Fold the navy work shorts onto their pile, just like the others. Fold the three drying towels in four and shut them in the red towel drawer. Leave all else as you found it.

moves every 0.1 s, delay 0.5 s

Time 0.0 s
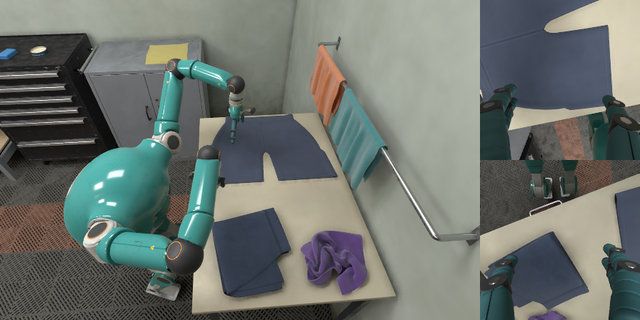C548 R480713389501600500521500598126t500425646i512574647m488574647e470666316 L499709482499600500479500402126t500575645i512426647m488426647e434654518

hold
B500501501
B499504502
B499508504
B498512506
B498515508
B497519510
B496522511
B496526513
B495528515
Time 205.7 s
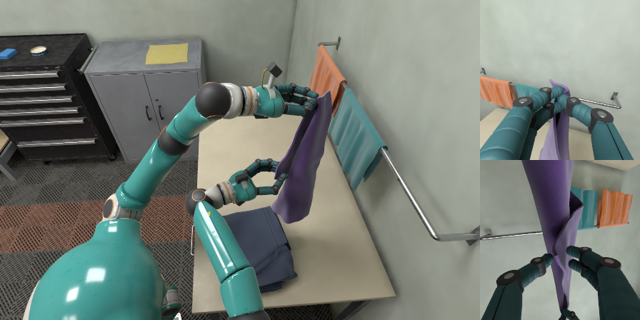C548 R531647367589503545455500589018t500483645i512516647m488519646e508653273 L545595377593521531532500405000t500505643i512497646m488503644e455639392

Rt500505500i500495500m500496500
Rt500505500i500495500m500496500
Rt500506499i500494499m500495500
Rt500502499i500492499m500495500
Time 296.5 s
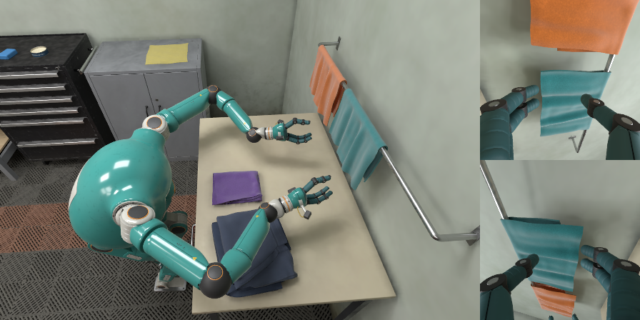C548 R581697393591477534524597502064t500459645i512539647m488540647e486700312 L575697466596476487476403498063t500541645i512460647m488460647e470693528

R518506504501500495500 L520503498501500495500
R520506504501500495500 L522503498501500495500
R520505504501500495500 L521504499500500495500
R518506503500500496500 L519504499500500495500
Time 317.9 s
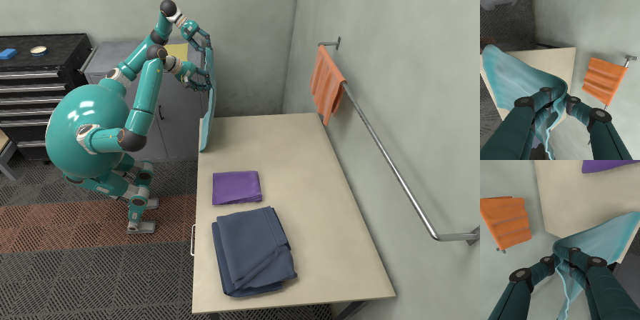C548 R473654488564570532428569494000t500495646i512503646m488504647e411664420 L468653561569571484572431506000t500507646i512497648m488497647e395661614

R523516502500500501500 L524515502500500501500
R523517502 L524517502
R523517502 L524517502
R523517502 L523518502
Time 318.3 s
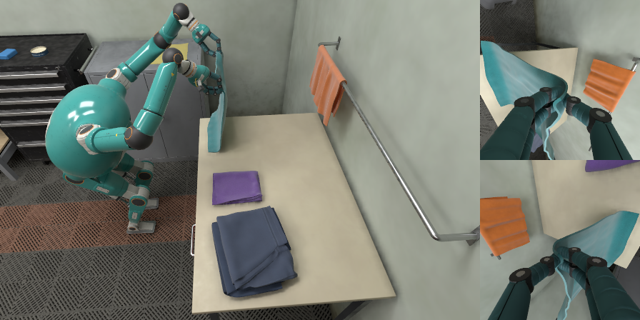C548 R484660488562572531426567494000t500495646i512503646m488504647e415666424 L480659562567573484574433506000t500507646i512497648m488497647e399663611

R522518502 L522519502
R522519502500500499500 L522519501500499499500
R521519502 L522520502
R520520502 L521520502500500499500
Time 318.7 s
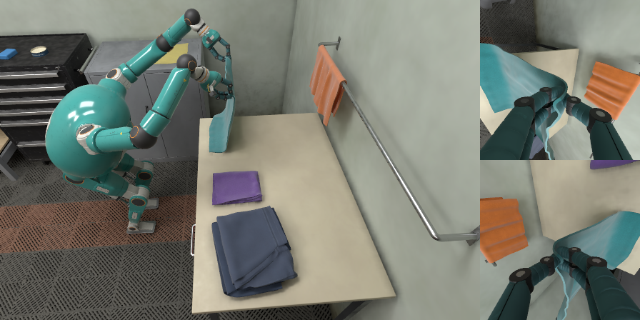C548 R494667489561573531425566494000t500495646i512503646m488504647e418669428 L490666563566574484575434506000t500507646i512497648m488497647e403667607

R520520502500500499500 L520521502
R519521501500500498500 L519522501500500498500
R518522501501501498500 L519523501
R518523501501501497500 L518522502500500497500
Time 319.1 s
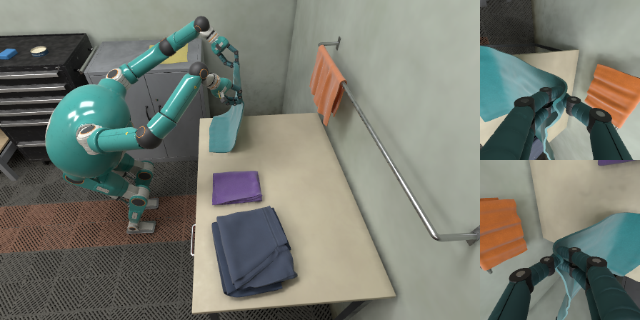C548 R504675490561572531425566493000t500495646i512503646m488504647e421674431 L500674563566573485575434506000t500507646i512497648m488497647e406671604

R517523502500500497500e503511501 L517523501500500497500
R517524502500500497500e503510502 L517524502500500497500
R516523502 L516524502500500497500e504510499
R515525501500500498500 L515525502500499497500
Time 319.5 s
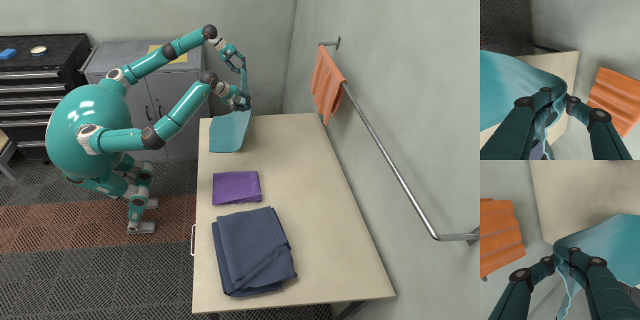C548 R512684491563571531426567494000t500495646i512503646m488504647e423678434 L508683564567572485574433506000t500507646i512497648m488497647e409676602

R514521501500500497500 L514521501500499497500
R512522501500500498500 L512523500500500498500
R509517501501500498500 L509517501
R506512500 L506512501500500499500
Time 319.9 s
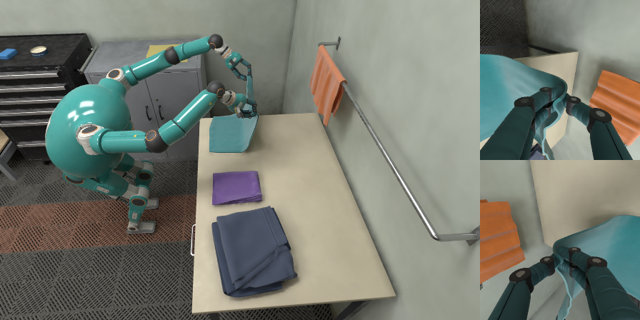C548 R520694491566569531429570494000t500495646i512503646m488504647e425683435 L516694565570570485571430506000t500507646i512497648m488497647e411682601

R503505499500500499500 L503506500
hold
hold
hold
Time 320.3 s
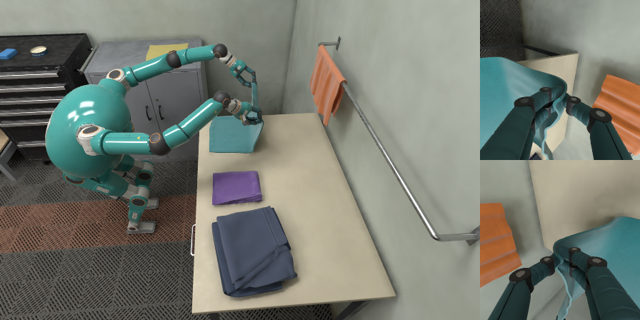C548 R526703492567567532431572494000t500495646i512503646m488504647e426688436 L521703565572567485569428506000t500507646i512497648m488497647e413686600

hold
hold
hold
hold
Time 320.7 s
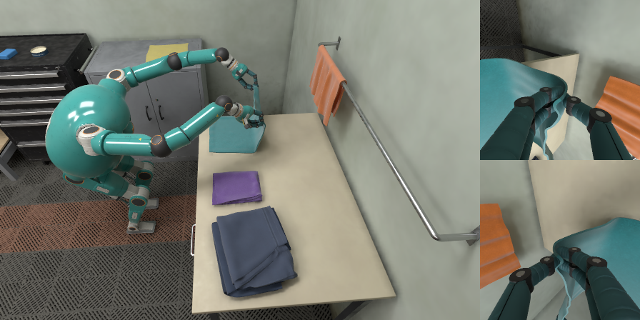C548 R527705492568566532432573494000t500495646i512503646m488504647e426689436 L523705565573567485568427506000t500507646i512497648m488497647e413687600

hold
hold
hold
hold
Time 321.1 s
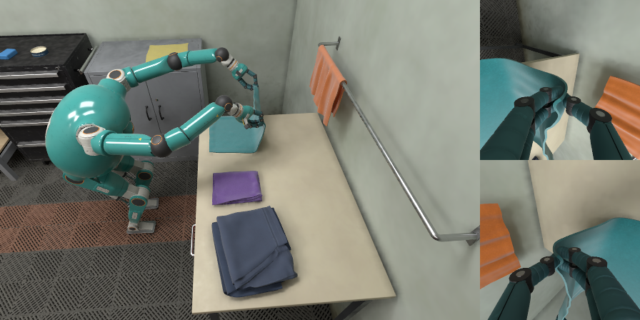C548 R527705492568566532432573494000t500495646i512503646m488504647e426689436 L523705565573567485568427506000t500507646i512497648m488497647e413687600

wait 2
R493499500 L493499500
R486497500 L486498500
R479496500 L478497500
R475497500 L474498499
R473499500 L472499500
R472500500 L472500500
R472503500 L472503500500500500500
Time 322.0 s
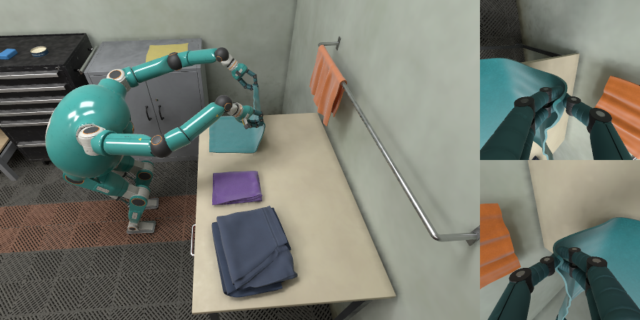C548 R525705492568566532432573494000t500495646i512503646m488504647e425689433 L521705565573567485568427506000t500507646i512497648m488497647e412687603

R473506500500500500500 L472506500
R474509500 L473509500500501499500
R474511500500500500500 L474512500e485502520
R474513500 L475513500e486500517
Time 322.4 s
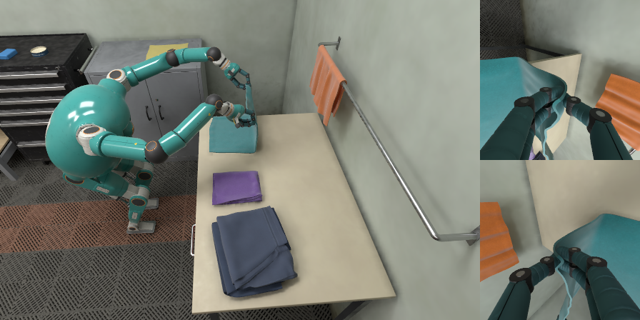C548 R514704492569566532432573495000t500495646i512503646m488504647e422689424 L510704565573567485568427506000t500507646i512497648m488497647e406687614

R475514500500500499500 L475514500500500500500
R476516500 L476516501
R477515500 L477516501500500500500
R478516500500499500500 L478517500500500499500
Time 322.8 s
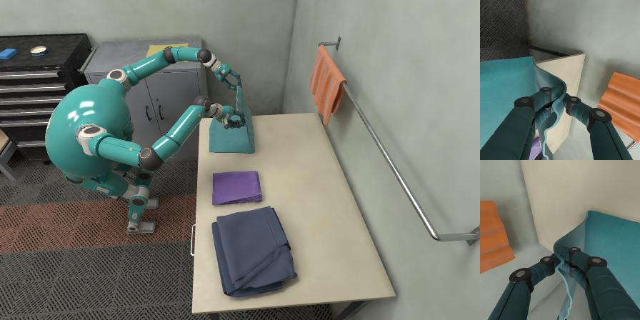C548 R501707492569565531433574495000t500495646i512503646m488504647e418690416 L496708565574566485567426506000t500507646i512497648m488497647e400689623

R478518500e493502490 L478519500
R480519500500500500500 L479519500
R480520501 L480520501500500500500
R481521501500500499500 L482521500
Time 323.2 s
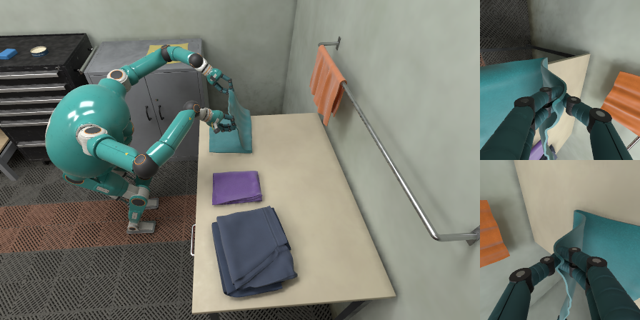C548 R492713492570564531434575495000t500495646i512503646m488504647e415692410 L487714565574565485567426506000t500507646i512497648m488497647e394690629

R482523500 L483523500
R483523500 L483523500500500499500
R484523500 L484524501e490504508
R485524501500500499500 L485525501
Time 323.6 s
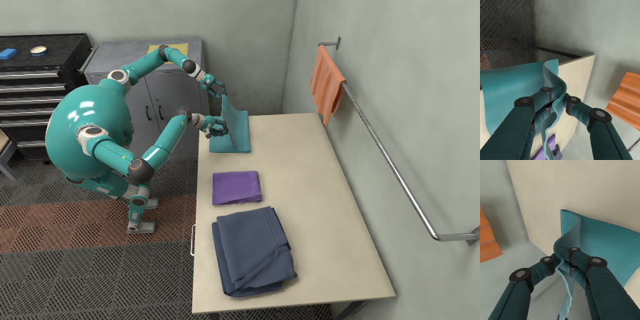C548 R482722492570564532434575495000t500495646i512503646m488504647e412694405 L477722566575564485565425506000t500507646i512497648m488497647e389693634

R486525500 L486524500
R487524500 L488523500501500500500
R490520500 L490520500
R492516500 L492517500
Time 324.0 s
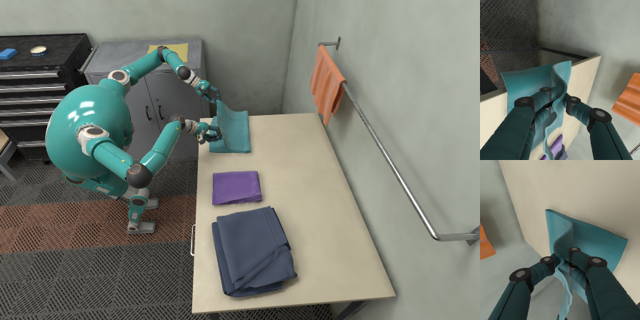C548 R475730492571563532435576495000t500495646i512503646m488504647e410698403 L470731566576563485565424506000t500507646i512497648m488497647e385695638

R494512500 L495512500
R497506500 L497506500
hold
R500500500
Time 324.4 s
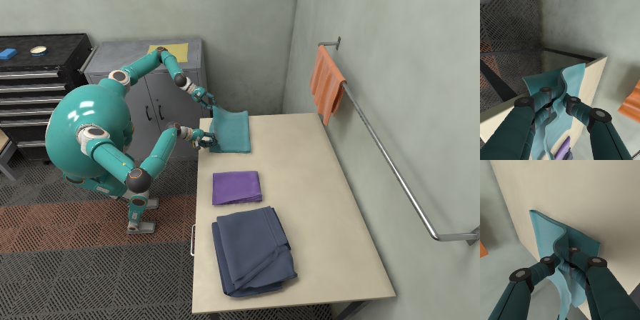C548 R470740492572562532436577495000t500495646i512503646m488504647e409703401 L464741566576563486564424505000t500507646i512497648m488497647e383699639

hold
R500501500
R500504500 L501501500
R500508500 L500502500
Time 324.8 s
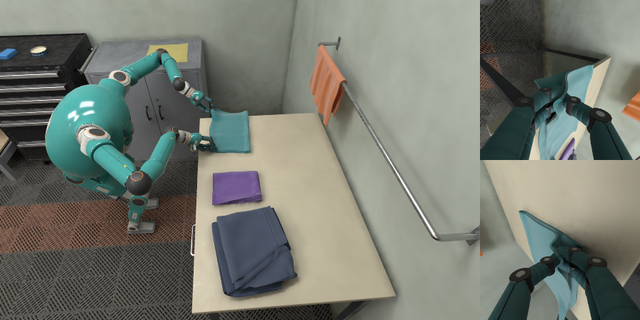C548 R468744492572562532436577495000t500495646i512503646m488504647e409705401 L462745566576563485564424505000t500507646i512497648m488497647e383700640

R500507500 L500503500
R500505500 L500502500
R500504497 L500501498
R501503495 L501501495
R501503493 L501500493
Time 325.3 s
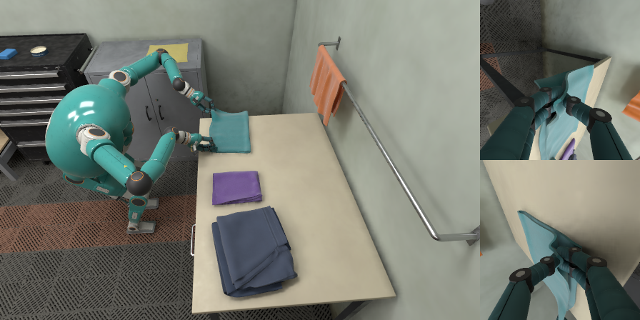C548 R468746492571562532436576495000t500495646i512503646m488504647e409706401 L462746566576563486564424505000t500507646i512497648m488497647e383701640

R501503491 L501500492
R501503491 L501500492
R501502492 L501500493
R501501495 L500500496
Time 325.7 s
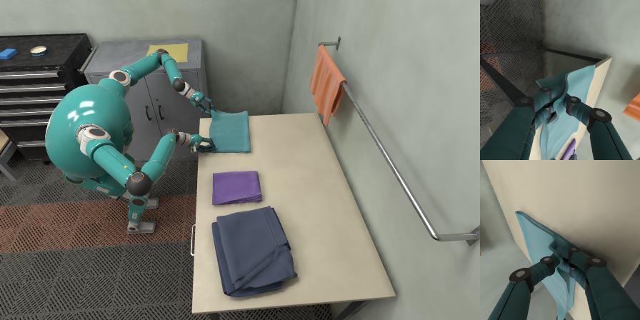C548 R468747491572562532436577495000t500495646i512502646m488504647e408706400 L463746564576563486564424505000t500507646i512497648m488497647e384701639

R500499498 L500500498
R500499499
hold
Ri500483491
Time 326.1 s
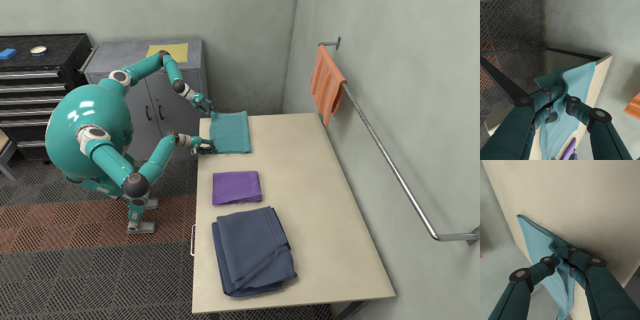C548 R468747488572562532436577495000t500495646i512502646m488504647e406705398 L463746562576563486564424505000t500507646i512497648m488497647e386702637

hold
Rt500523486i500484491m500482490 Lt500476486i500520489
R501499500t500509494i500497497m500496496 L501500500t500490493i500506495m500505495
R502498500t500481501i500523502m500522501 L502498500t500518500i500482500m500478500
R502498500t500461500i500538501m500537500 L502497500t500535500i500460499m500463500
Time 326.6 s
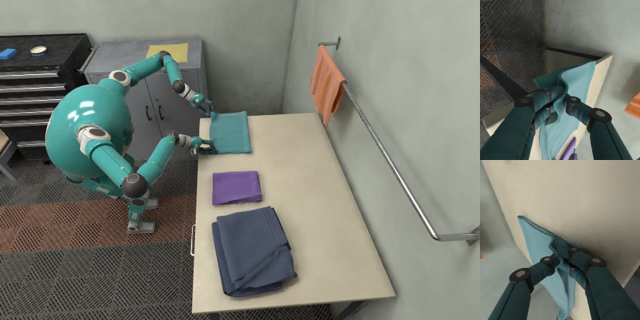C548 R468746488571562532436576495000t500495646i512503646m488504647e406704398 L463746561576563486564424505000t500507646i512497648m488497647e387702637

R502498500t500461501i500537501m500535501 L502497500t500536502i500460500m500464501
R501501500t500474499i500535500m500528499 L502498500t500526499i500473499m500475499
R501505499i500538497m500527498 L502499500t500512499i500488499m500481499
R501507499i500537496m500526498 L502500500m500481498
R500508499t500499500i500537495m500525498 L502500500m500481499
R497510499i500535495m500522498 L500501500m500481499
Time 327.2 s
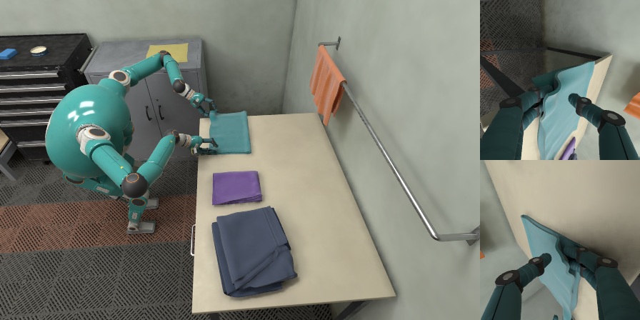C548 R469744488572561532437577495044t500463647i512522647m488528647e406703398 L464745561576563486564423505050t500535646i512466648m488470647e387702637

R494510498i500534496m500521498 L497501500m500482499
R490511498i500533496 L493501499m500483499
R488511498i500532496m500518499 L490501499m500484499
R486510498i500531496m500516499 L488501499m500485500
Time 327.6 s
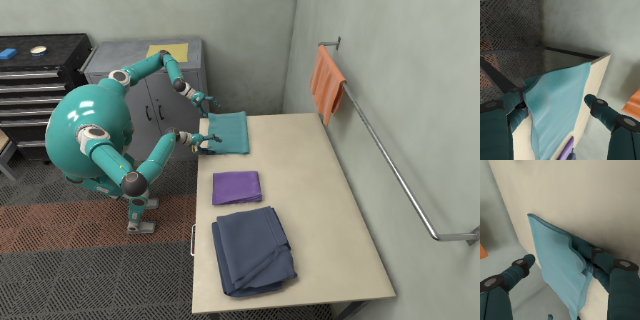C548 R470741488572561532437577495072t500453646i512539645m488543645e406702398 L464743561576563485564423505073t500547645i512454647m488459646e387701637

R486509498i500531496 L488500499
R486508498m500513500 L488499499
R487505498i500529497m500511500 L489497499
R489499498i500527497m500509500 L491491499m500492499
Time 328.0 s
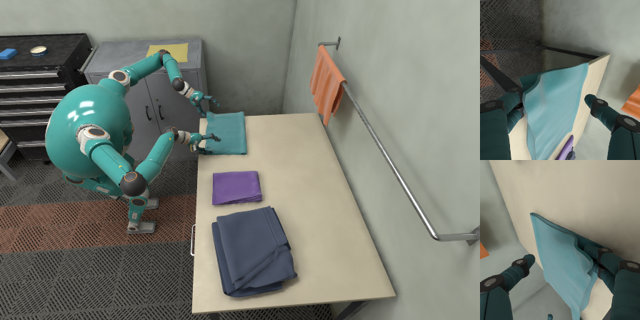C548 R468740488572561532437577495077t500453646i512544644m488548645e405702397 L462742561576563485564423505075t500547645i512454647m488454646e386701637

R492495499m500506500 L494487500m500495500
R495494502501503501500i500520497m500501500 L501486502497498501500m500501500
R498494504503507501500i500513497m500492500 L507488504494495503500m500509501
R500492508504511501500i500506498m500488500 L513489506492492506500m500510501
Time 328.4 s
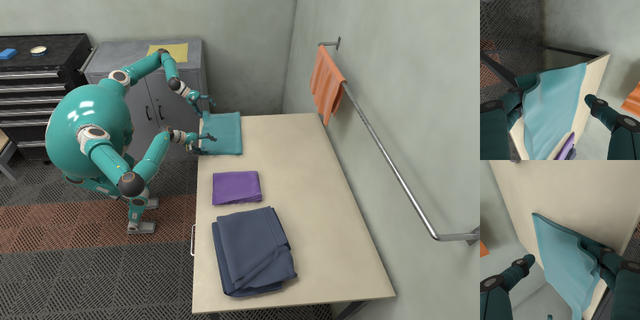C548 R462738487572562532436577495084t500453646i512552646m488555646e404700396 L456740561576563485564424505079t500547645i512454647m488446646e385699638

R501489511505513501500i500499500 L516486507490490507500m500508500
R502487514506515501500i500489502m500494501 L518485507488489507500
R502488515506515501500i500481503e523501530 L518487506488489507500
R502490516505515501500i500482502m500498500e523499532 L518488506488489507500m500501500
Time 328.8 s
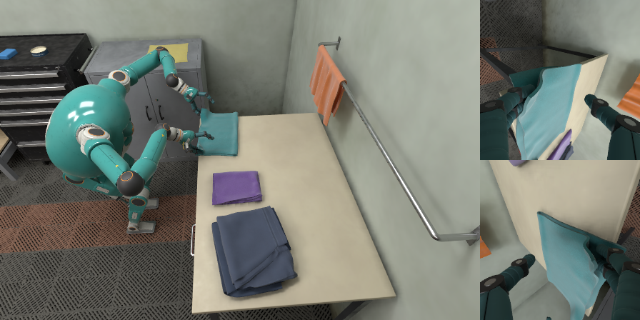C548 R460736488573562530435576499091t500453646i512566645m488557646e405699397 L457735561575564485566425511080t500547645i512454647m488446646e384697639

R502492516505515501500 L518490506489489507500e507495495
R501493517505515502500i500494500 L519492505489489507500
R501495518505514502500 L520494504488490507500
R501498520505514501500 L520498504488490507500
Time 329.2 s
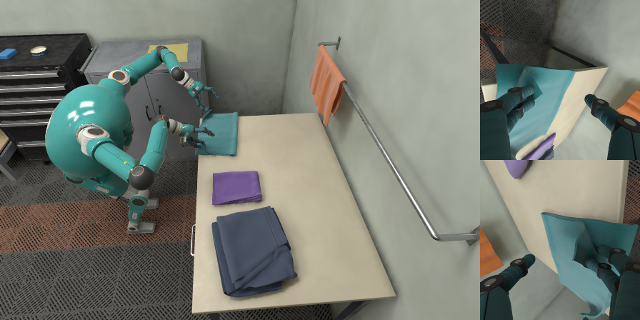C548 R461730494577561518436574521081t500453646i512555646m488547647e414700408 L465729565570570486570438536076t500547646i512454647m488453646e386695637

R502499521506515501500 L521499503489489507500
R501500523506515501500e512497540 L522500502489489507500
R501500524505515501500e510490540 L523500503488489507500
R501500526505514502500e508488539 L523500503488489507500
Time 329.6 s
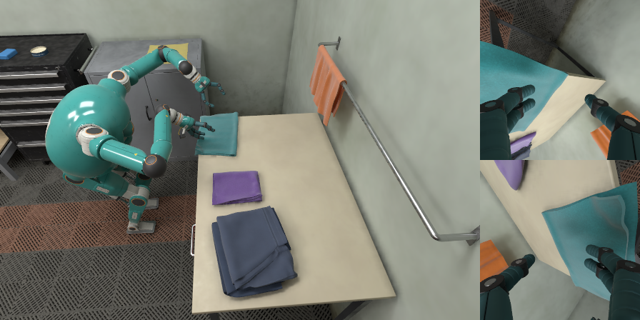C548 R462728501578563506441570540077t500453646i512547647m488546646e422701422 L473726567564575484568453556076t500547646i512454647m488454646e389694634

R500500528505514502500e505486541 L523501502489489507500
R500500529505515501500e502481543 L524501501489489507500
R500499530506515501500e499478543 L524500501489489507500
R501501531506514502500e497480540 L522504501489489507500
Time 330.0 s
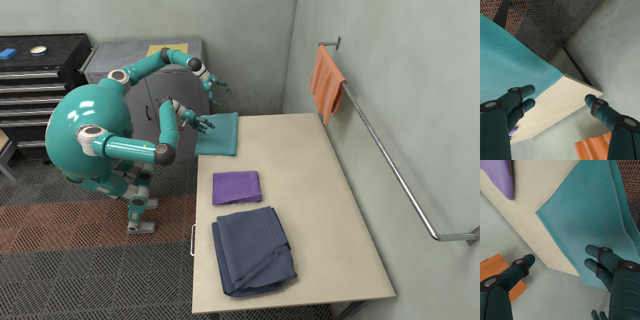C548 R462727510577563495450565556077t500453646i512546647m488546646e428699439 L481726568559578482562469572076t500547646i512454647m488454646e395695630

R501500532506514502500e494480542 L520502500488489507500
R501499532506514502500 L518500499488489507500
R502500533506514501500 L515501498489489507500
R503502533505514501500 L513504498489489507500
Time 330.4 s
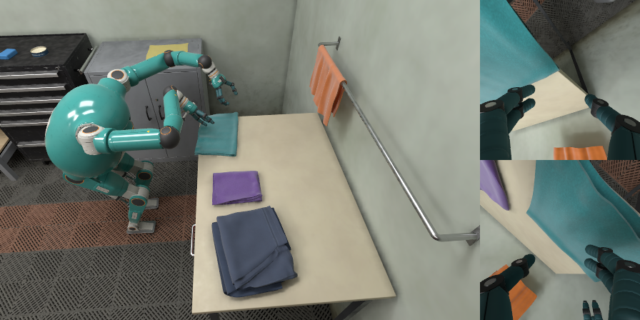C548 R462727522573566484462559571077t500453646i512546647m488546646e429692457 L491727568554581478552489585076t500547646i512454647m488454646e401696623

R504501535505514501500 L513504498488489506500
R504502537506514501500 L511505498489489506500
R504503537506514501500 L510506498489490507500
R504503533505512501500e467481547 L508505498490491506500e503502493
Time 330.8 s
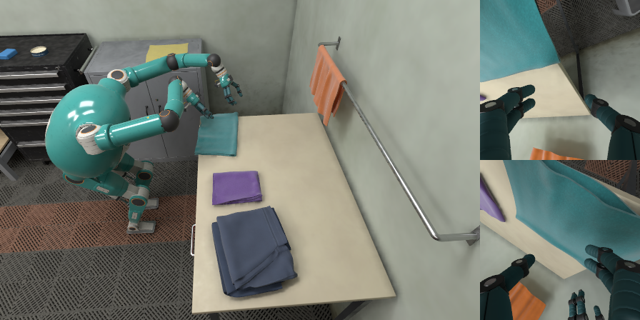C548 R463728535567570474478552583077t500453646i512546647m488546646e426688476 L499727568549583472537509592076t500547646i512454647m488454646e406698616

R504503528504510501500 L506505499492492505500e505503493
R505499522504508500500 L504504499494494504500
R502503516503505501500 L503503498495496503500
R503501512502503500500 L502503499497497502500
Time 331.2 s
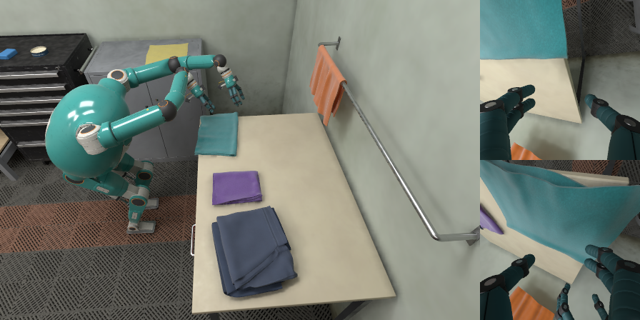C548 R464729550559573466496545589077t500453646i512546647m488546646e417690497 L504730567546582466520528594076t500547646i512454647m488454646e409699611

R502501508501502499500 L501501499498497501500
R500500504501501499500
hold
hold
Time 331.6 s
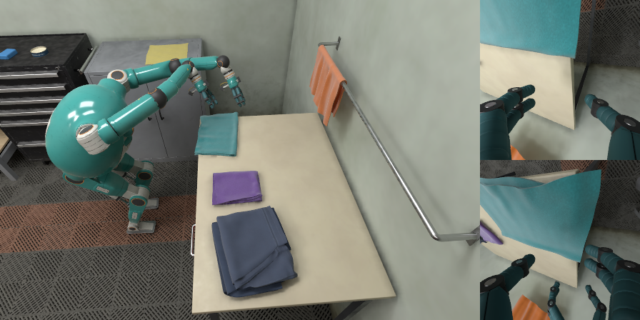C548 R466730561553576463507540591077t500453646i512546647m488546646e403688514 L506731566544581462509539592076t500547646i512454647m488454646e410701609

hold
hold
R499501500 L499500501 B501500499
R498501501 L498500502 B502501498
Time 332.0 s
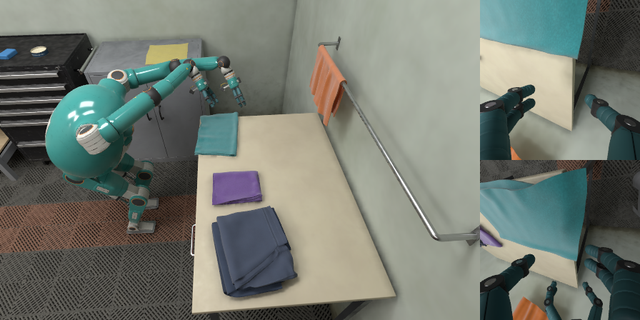C548 R466730562553576463508539592077t500453646i512546647m488546646e397691520 L506732566544581462507540592076t500547646i512454647m488454646e411701609

R497500501 L496501503 B503502497
R494500503500499500500 L494501504500499500500 B504502496
R493500503 L493500505 B505502495
R492500503500499501500 L493500504500499500500 B506503493
R491500503500498501500 L491500505500499500500 B506503492
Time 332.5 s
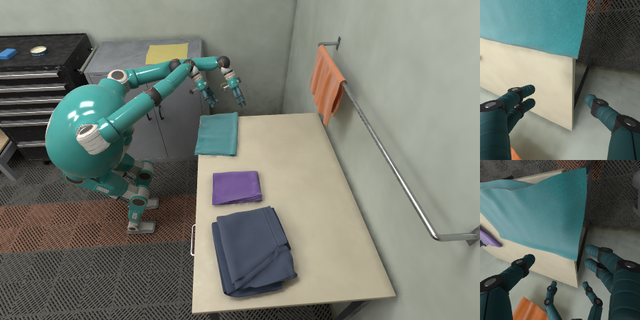C548 R466730562553576463508539592077t500453646i512546647m488546646e398691519 L506731566544581462507540592076t500547646i512454647m488454646e411701609

R490500504 L489500507500498500500 B507504492
R488500504500498500500 L488500508500498501500 B509504491
R487500505500498500500 L487500508500498501500 B510505490
R487501505500498500500 L486501509500498500500 B510505488
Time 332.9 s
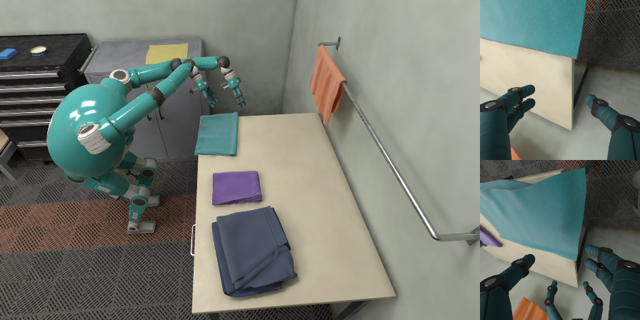C548 R466730562553576463508539592077t500453646i512546647m488546646e402689517 L506732566544581462507539592076t500547646i512454647m488454646e412702613

R485500506500498500500 L485500509499498500500 B511505488
R483499506500498500500 L484499510499497500500 B512505487
R483500506500497501500 L483500510500497500500 B513506486
R483501507500497501500 L482501511500498500500 B513507485
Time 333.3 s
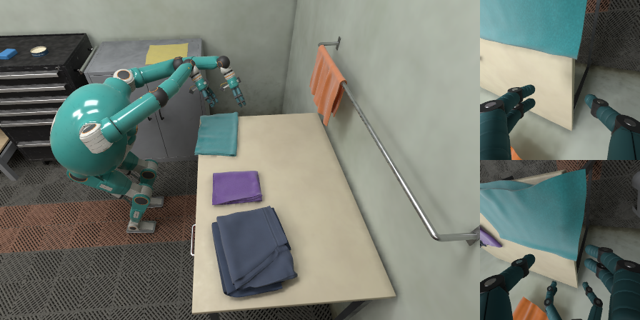C548 R466730562553576463508539592077t500453646i512546647m488546646e408687514 L506732566544581462507539592076t500547646i512454647m488454646e415702619

R482500507499497500500 L481500512500498500500e484495519 B513507485
R481500507499497500500 L481500512500497501500 B514507485
R480500507500497500500 L480500512500497501500 B515507484
R481501508500497500500e498496500 L480501512500497500500 B515507484
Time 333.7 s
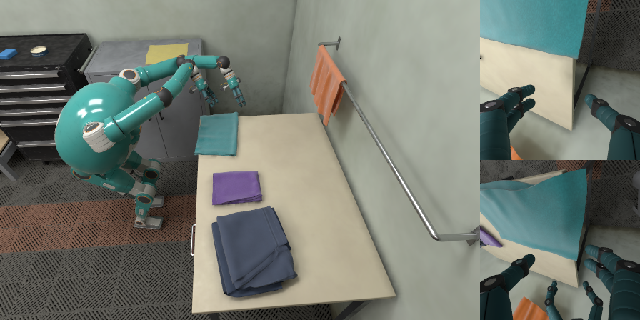C548 R466730562553576463508539592077t500453646i512546647m488546646e414686512 L506732566544581462506540591076t500547646i512454647m488454646e418702626

R480500508500497500500e497493502 L479500513500497500500 B515507483
R478500508500497501500e497495503 L478499513500497500500 B515507483
R479500508500497501500e497497502 L479500513500496501500 B515507483
R479500508500497500500e498500503 L479501513500496501500 B516508483
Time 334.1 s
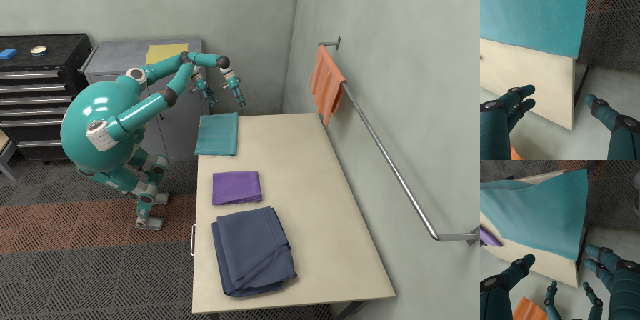C548 R466730562553576463508539592077t500453646i512546647m488546646e419685511 L506732566544581461507540591076t500547646i512454647m488454646e422701632

R479500508500497500500e498499501 L479500513500497500500 B516508483
R479500508500497500500 L479500513500497500500 B516507483
R479500508500496500500 L478501513500497501500 B515507483
R479500507500496500500 L479500512500497500500 B515507483
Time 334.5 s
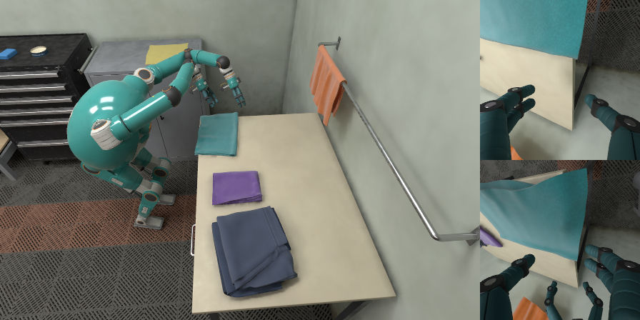C548 R465730562553576463508539592077t500453646i512546647m488546646e424683510 L506732566544581462507540592076t500547646i512454647m488454646e427699639

R480500508500497500500 L479500513500497500500 B515507483
R481500508500497500500 L480500512500497500500 B515507484
R481500507500497501500 L481500511500497501500 B514507485
R481500507500498501500 L481500511500497501500 B514507485
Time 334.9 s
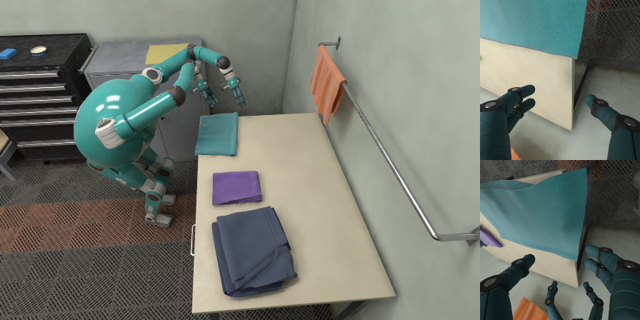C548 R466730562553576463508539592077t500453646i512546647m488546646e430683509 L506732566544581462506540592076t500547646i512454647m488454646e431695644

R482500507500498500500 L482500512500497500500 B513507485
R483500506499497500500 L483500511500498500500 B513506486
R484500506499497500500 L483500510500498500500 B512506487
R485500506500498500500 L484500509500498500500 B511505488
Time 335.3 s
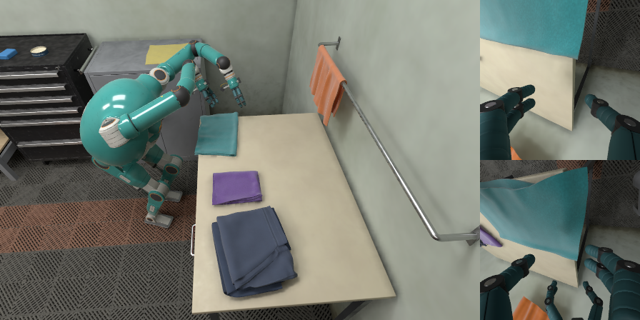C548 R466730562553576463508539592077t500453646i512546647m488546646e435682509 L506732566544581462507540591076t500547646i512454647m488454646e435689647

R486500506500498500500 L486501509500498500500 B510505488
R487500505500498500500 L487500508500498501500 B510505489
R488500504500498500500e497496503 L488500507500498501500 B509505490
R489500504500498500500 L489500506500498500500 B508504491
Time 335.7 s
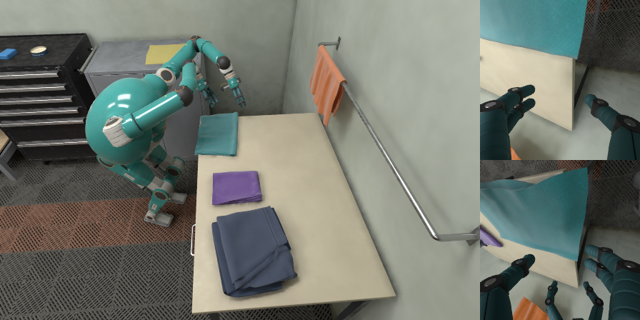C548 R466730562553576462508539592077t500453646i512546647m488546646e438682510 L506732566544581461507540591076t500547646i512454647m488454646e437683649

R490500504 L490500506 B507503492
R492500503500499501500 L491500505500499500500 B506503493
R493500502 L493501504 B505502495
R494500502500499500500 L495500504500499500500 B505502496
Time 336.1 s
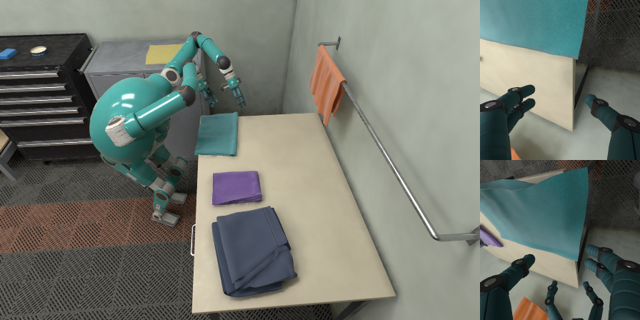C548 R466730562553576463508539592077t500453646i512546647m488546646e441682510 L506732566544581461507540591076t500547646i512454647m488454646e438678650

R496500502 L496500503 B504502497
R498500501 L497500502 B502501497
R499500501
hold
